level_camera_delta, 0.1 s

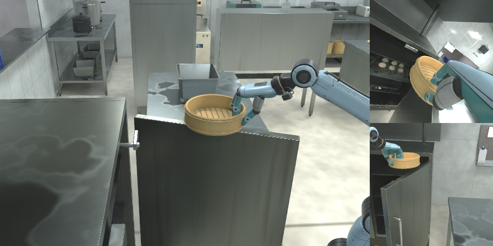R 193 545 1129, -28 95 10, -90 -30 33, 1, tips 19 43 147, 26 63 150, 5 61 148, -15 61 145, -33 76 129. Camera 965, 1 45 90, 100 -1 0

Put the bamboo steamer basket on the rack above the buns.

R499500440499496501499t494532486i496477489m500494497r501494497l500500500
